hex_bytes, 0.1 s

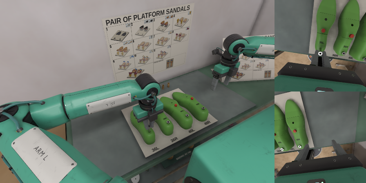R 386 444 564, 0 100 0, 91 0 42, 80. L 11 485 368, 1 100 -1, 91 0 42, 14. Base. Camera 614, -5 62 78, 100 8 0

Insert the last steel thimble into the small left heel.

8008008008008008004527FF801819800800800FFF800800800
